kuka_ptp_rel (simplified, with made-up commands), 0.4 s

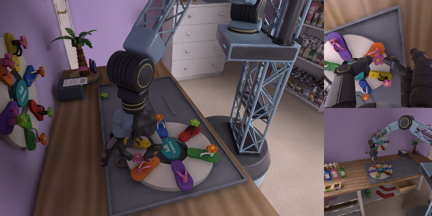R joints -56 59 4 67 -4 54 60, 513 716 98, 0 -1 -100, 100 1 0, 30, tips 0 -28 175, 30 96 176, 0 25 178, -30 95 176. Torso joints 517. Camera 416 1153 579, 5 -82 -57, -100 -6 1

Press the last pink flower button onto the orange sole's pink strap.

PTP_REL {A1 -0.43, A2 1.15, A3 0.22, A4 -1.60, A5 -0.17, A6 0.57, A7 -0.48}
GRIP(15.7)
